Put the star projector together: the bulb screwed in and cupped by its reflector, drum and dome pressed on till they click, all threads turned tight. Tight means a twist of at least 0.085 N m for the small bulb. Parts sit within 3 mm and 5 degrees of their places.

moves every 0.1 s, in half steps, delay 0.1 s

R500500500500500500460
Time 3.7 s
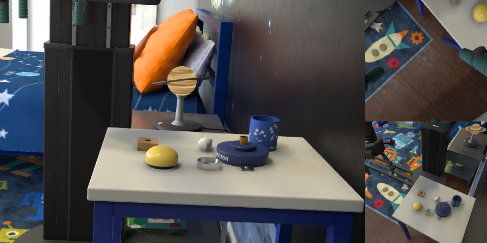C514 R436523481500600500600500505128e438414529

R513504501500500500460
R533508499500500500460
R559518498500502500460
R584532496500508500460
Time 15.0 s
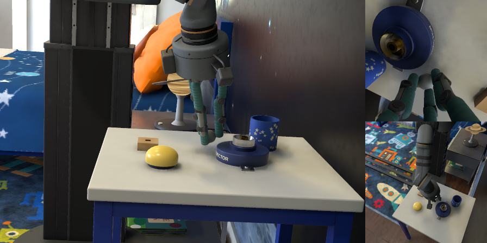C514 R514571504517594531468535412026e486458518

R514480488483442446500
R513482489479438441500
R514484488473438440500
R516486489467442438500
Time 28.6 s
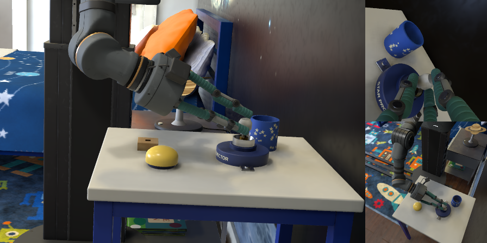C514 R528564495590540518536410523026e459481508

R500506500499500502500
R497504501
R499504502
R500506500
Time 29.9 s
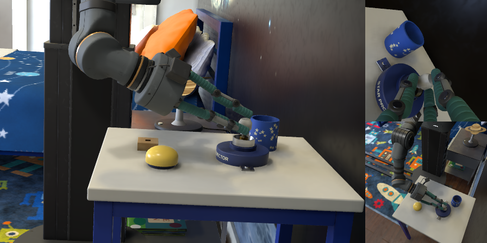C514 R528564495590540518536410523026e459481508

R497506505
R499504506
hold
R500506504
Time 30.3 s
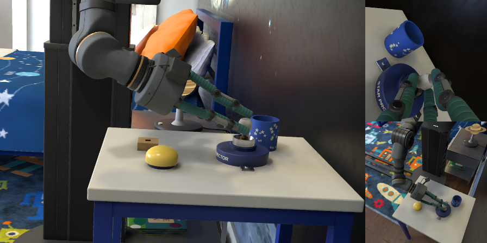C514 R528564495590540517536410523026e459481508

R501506505
hold
R502506504
R503506502
hold
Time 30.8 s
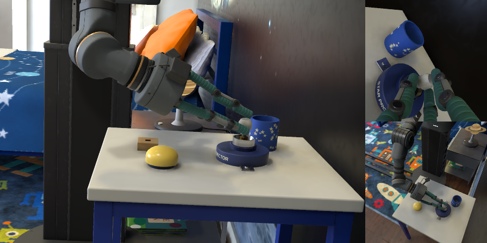C514 R528564495590540518536410523026e460481508

R504504500
R503504499
R501504498
R502506497
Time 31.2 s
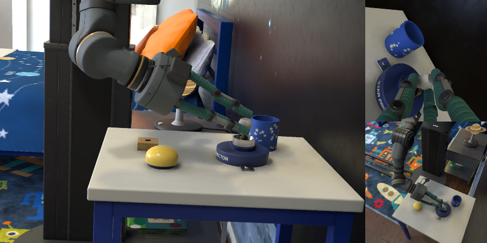C514 R528564495590541518536410523026e460481508

R499504497
R498504496
hold
R495504497
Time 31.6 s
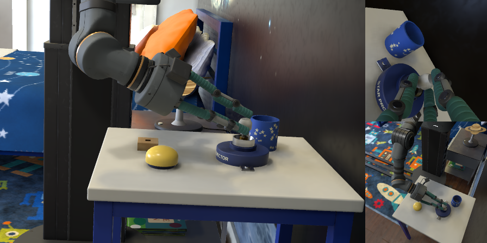C514 R528564495590540519536410524026e459481508

R494504499
R491504499
hold
R492504502
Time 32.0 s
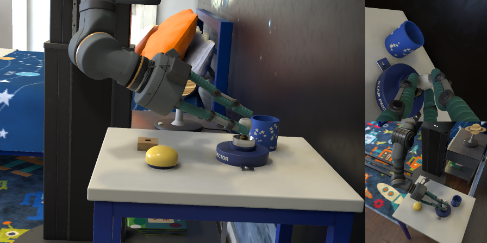C514 R528564495590540518536410524026e459481508

R500500500500500500500
hold
R498500499
hold
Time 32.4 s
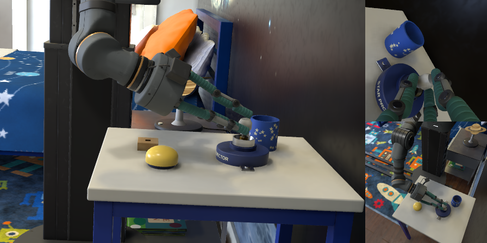C514 R528564495590540518536410524026e459481508

hold
R498498499500500500518
R498496499
hold
hold
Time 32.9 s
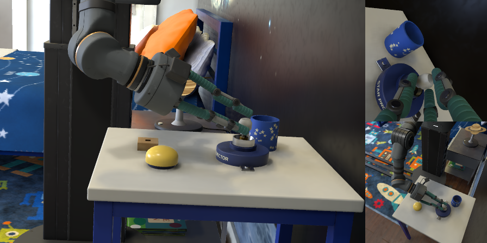C514 R528563495590540518536410524032e459481508

hold
hold
hold
hold
R500498500498500508500
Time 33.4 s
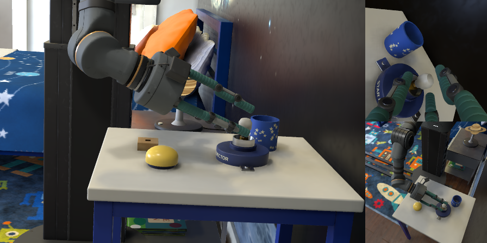C514 R528563495590540518536410524044e459481508

R498494499496500519500
R499492502494498526500
R497496501486494531500
R500498500469482533500
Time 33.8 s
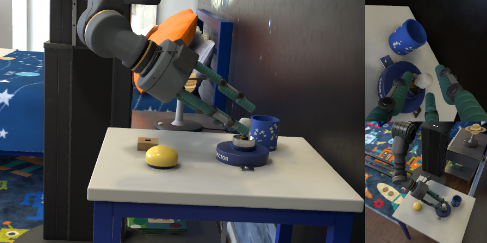C514 R527562495583554517548417528044e462472509

R503500499454468533500
R504502500448454532500
R505502503447446531500
R504502500449442530500
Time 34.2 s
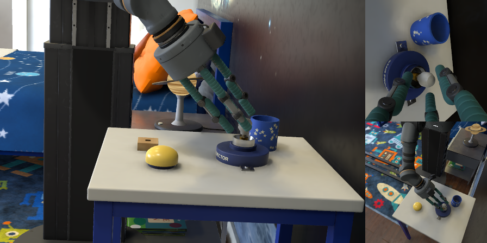C514 R528562495563577513552446566044e473456514

R503502502453440532500
R506504501459436534500
R506504501463434534500
R504504500468432534500
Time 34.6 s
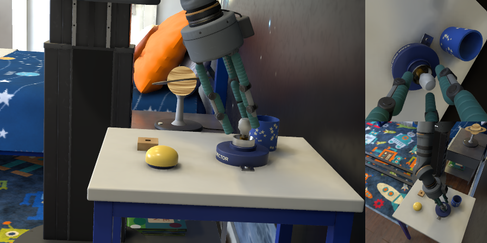C514 R529563495537592508521483596044e486448521

R506502501472432535500
R505502503479436534500
R503504502486442531500
R500504500492458525500
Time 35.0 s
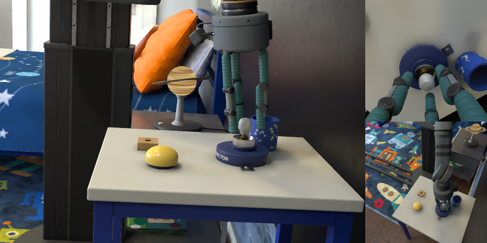C514 R530563495511599502474501596044e498447528

R499504502494472518500
R500502500498486508500
hold
hold
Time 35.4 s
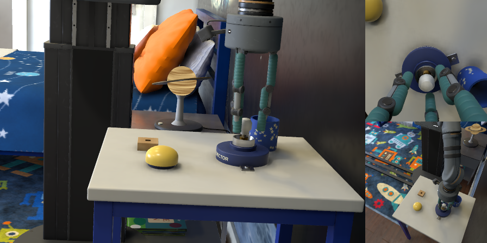C514 R530563495500600500456500590044e503451531

hold
R501502503500500500490
R501506503500500500477
hold
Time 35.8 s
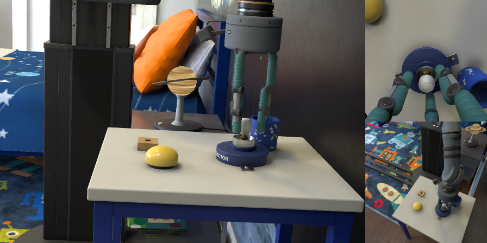C514 R530564495500600500456500590043e503451531

hold
hold
hold
R500500500500500500495
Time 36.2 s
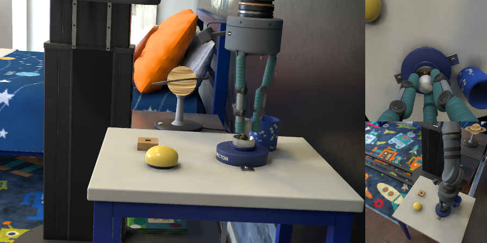C514 R530564495500600500456500590024e503451531

hold
hold
R500500500500526500500
R500500500500554500500
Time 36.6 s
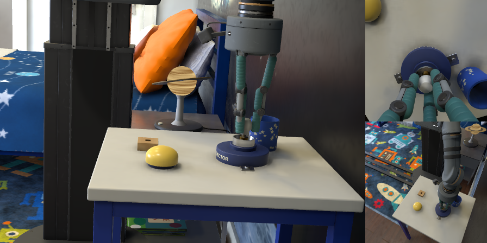C514 R530564495500600500459500591023e503451531

R500500500500580500500
R500500500500598500500
R500500500500606500500
R500500500500608500500
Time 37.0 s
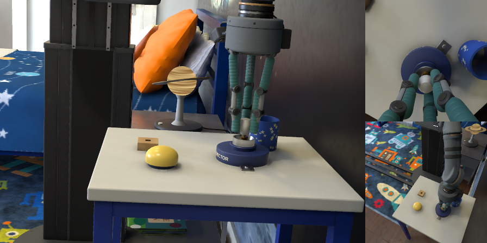C514 R530564495500600500522500598023e504452532

R500500500500610500500
R499500502500610500500e506508513
R497500501501610498500
R499500502500608500500
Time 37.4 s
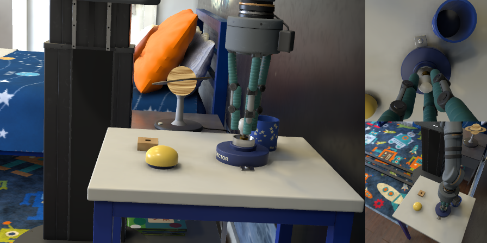C514 R530564495500600500586500550023e505453533

R497500501502610501500
R499500502500610500500
R499500502500608500500
R497500501500610500500
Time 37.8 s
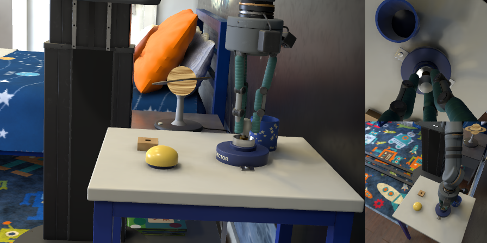C514 R530565495500600500596500471023e506454535

R497500501500610500500
R497500501500610500500e502516513
R499500502500610500500
R499500502500608500500
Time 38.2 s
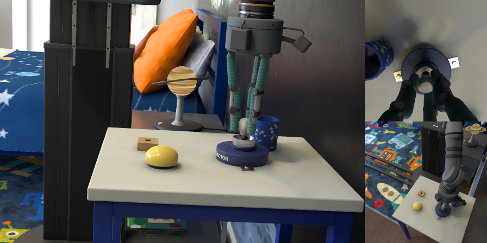C514 R530565495500600500543500410023e506457537

R499500502501610498500
R497500501501606498500
R499500502500588500500
R499500502500566500510
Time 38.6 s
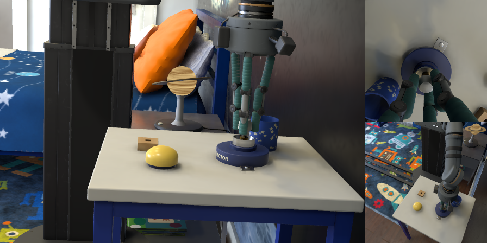C514 R530565495500600500465500406023e506459539

R499500502500536500508
hold
hold
R501500498500494500500
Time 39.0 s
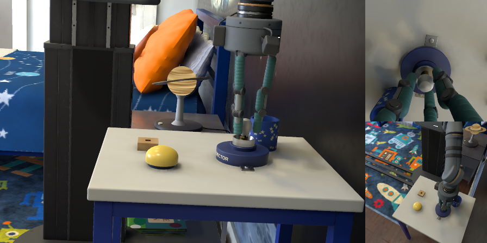C514 R530565496500600500445500417031e506460540

R501500498500474500500
R500500500500448500500
R500500500500420500500
R500500500500400500500
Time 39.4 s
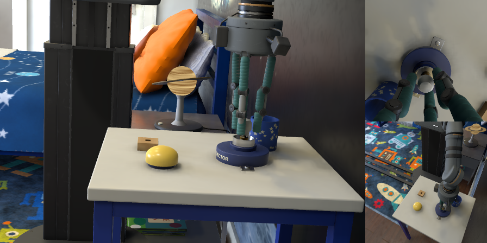C514 R530565495500600500470500405031e506459539

R498500499500390500500
R500500500500390500500e500494493
R500500500500388500500
R502500501500388500500
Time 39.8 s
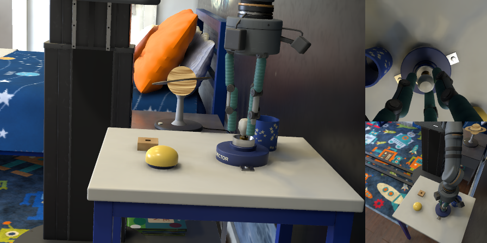C514 R530565495500600500549500413031e506457537

R500500500500388500500
R498500499500388500500
R500498500500390500500
R500498500500390500500
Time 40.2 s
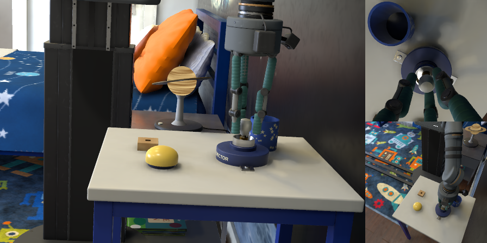C514 R530565495500600500598500479031e506455535

R500500500500390500500
R500502500500390500500
R500500500500390500500
R500500500500388500500
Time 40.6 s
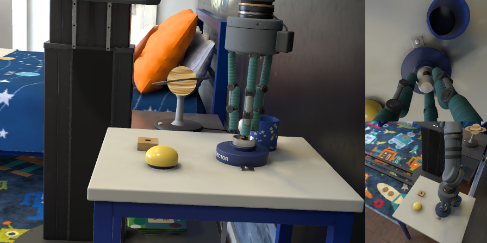C514 R530565495500600500581500558031e505453533

R500500500500388500500
R499500502502390501500
R500500500502390501500
R501500498500388500500
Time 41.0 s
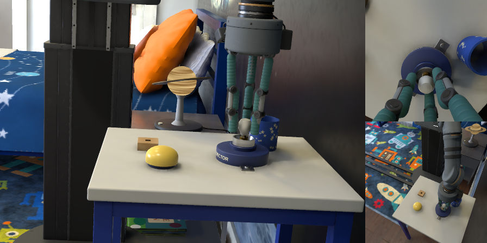C514 R530565495500600500511500599031e504452531

R500500500500388500500e498498499
R500500500500390500500
R502500501500390500500
R500500500500394500500
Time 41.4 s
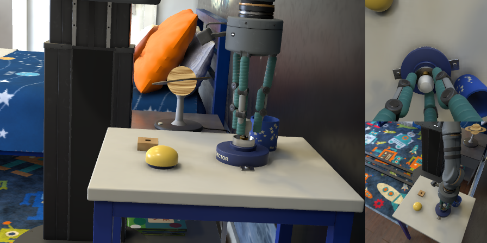C514 R530565495500600500433500574031e503452530

R498500499500410500500
R500500500500434500489
R502500501500464500500
R500500500500488500500
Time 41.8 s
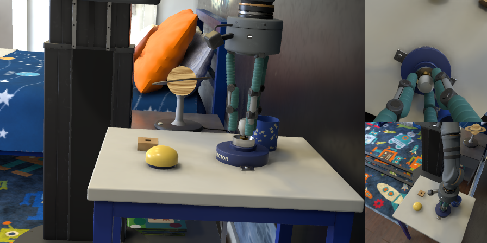C514 R530565495500600500403500523027e502451530

hold
hold
R500500500500500500496
R500500500500504500500
R500500500500526500500
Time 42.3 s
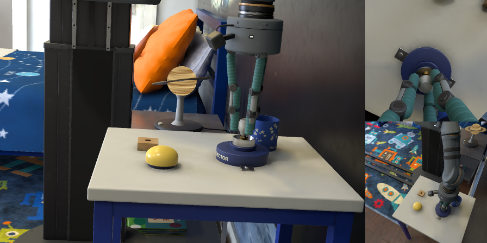C514 R530565495500600500402500521023e502452530

R500500500500552500500
R500500500500580500500
R500500500500602500500
R500500500501610498500
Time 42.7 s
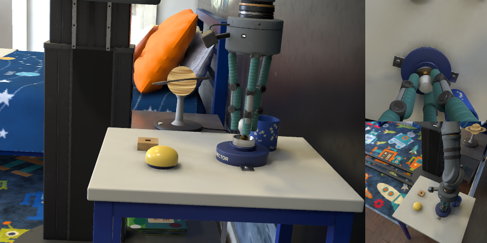C514 R530565495500600500416500555023e503452530

R500500500501612498500
R500500500500612500500e508504510
R500500500500610500500
R499500502500612500500
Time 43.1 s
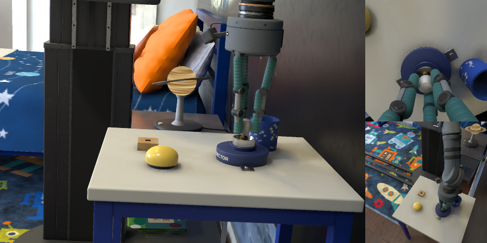C514 R530565495500600500484500599023e504452531

R498500499501610498500
R498500499501612498500
R499500502500612500500
R499500502500610500500
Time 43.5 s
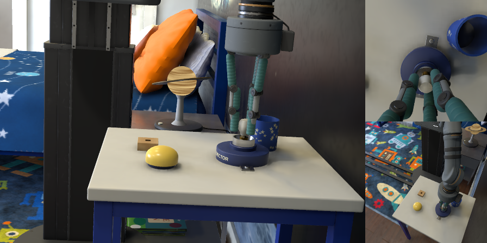C514 R530565495500600500563500577023e505453532

R499500502500610500500e506508510
R497500501500610500500
R497500501500612500500
R497500501500612500500
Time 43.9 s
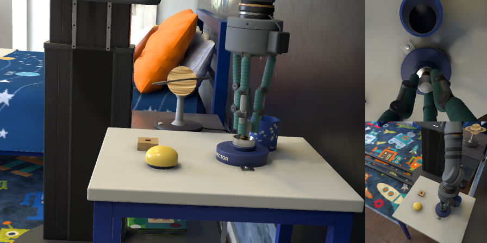C514 R530565495500600500600500505023e505454535

R499500502500610500500
R499500502501612498500e501514510
R499500502501612498500
R499500502500610500500
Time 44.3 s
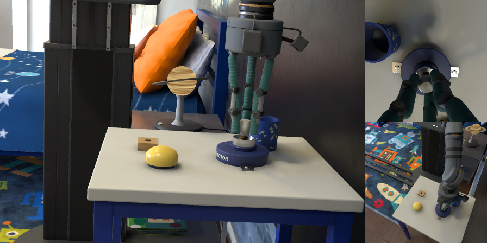C514 R530565495500600500570500429023e506456537

R499500502502610501500
R499500502500610500500
R499500502500610500500
R499500502500590500500
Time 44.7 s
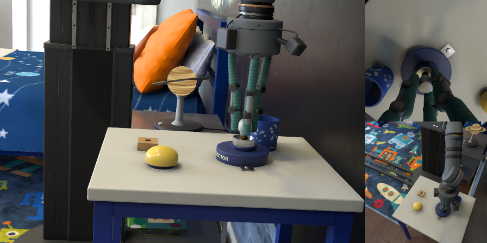C514 R530565495500600500494500400023e506458539

R499500502500568500500e501512510
R499500502502536501500
R499500502500512500500
hold
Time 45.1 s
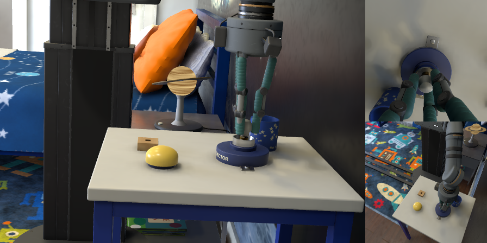C514 R530565495500600500446500416023e506461540

hold
R500500500500500500500
hold
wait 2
R500500500500500500510
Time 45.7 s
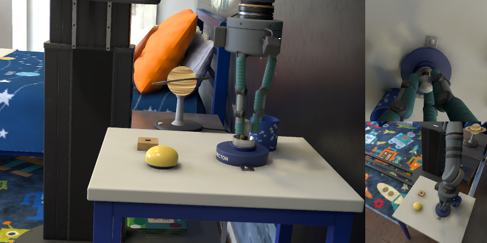C514 R530565495500600499444500417023e506460540

R500500500500500500508
hold
hold
R500500500500498500500
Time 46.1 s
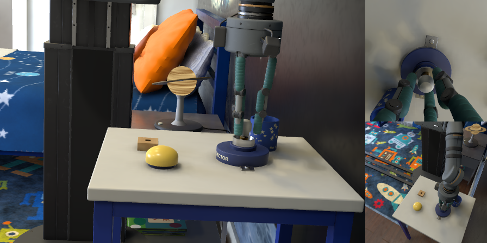C514 R530565495500600500444500417032e506460540

R500500500500478500500
R500500500500452500500
R500500500500424500500
R500498500500402500500
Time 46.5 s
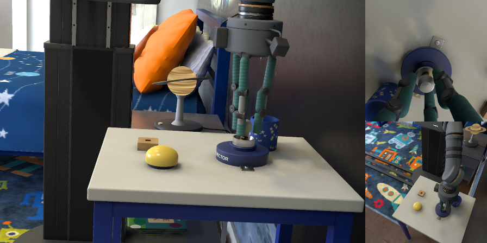C514 R530565496500600500466500406032e506460540

R500498500500390500500
R500500500500388500500
R500500500500390500500
R500500500500390500500
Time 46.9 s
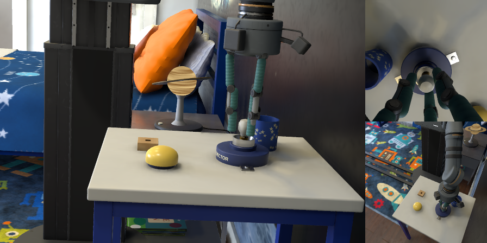C514 R530565496500600500546500411032e506457537

R500500500500388500500
R500500500500390500500
R500500500500388500500
R500500500500390500500
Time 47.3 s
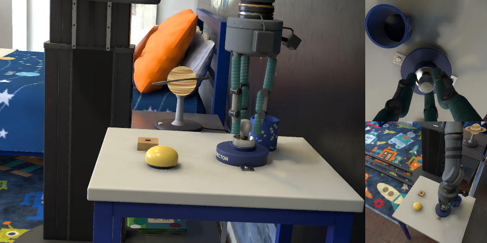C514 R530565495500600500597500474032e506455535

R500500500500390500500e499498495
R500500500500390500500
R500500500500388500500
R498500499500390500500
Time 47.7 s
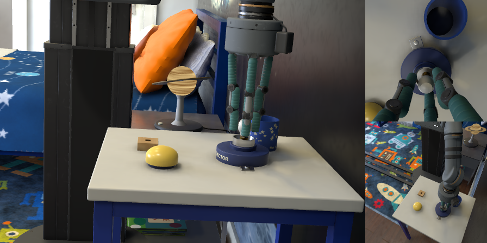C514 R530565496500600500583500555032e505453534

R498500499500390500500
R500500500500388500500
R501500503500388500500
R500500500500388500500
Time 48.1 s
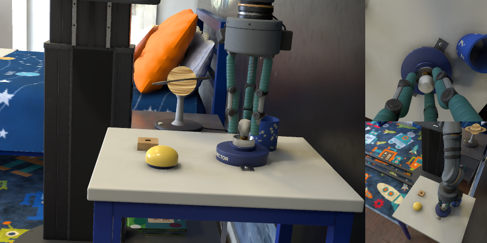C514 R530565496500600500515500599032e504452532

R501500498500390500500
R500500500500390500500
R500500500500390500500
R500500500500390500500
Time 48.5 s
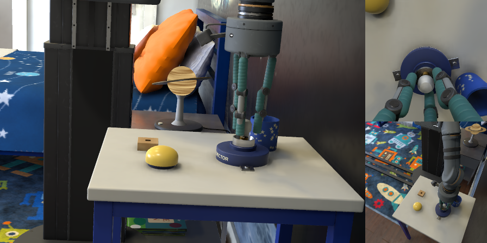C514 R530565496500600500436500577032e503452530

R500500500500406500500
R500500500500428500489
R500500500500458500500
R500500500500484500500
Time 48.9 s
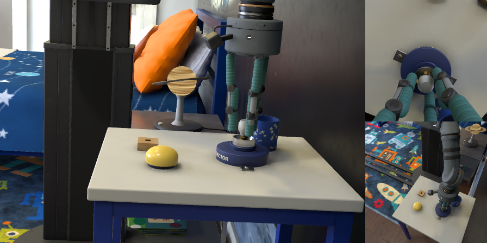C514 R530565495500600500403500524030e502452529

hold
R500500500500502500500
R500500500500522500500
R500500500500546500496
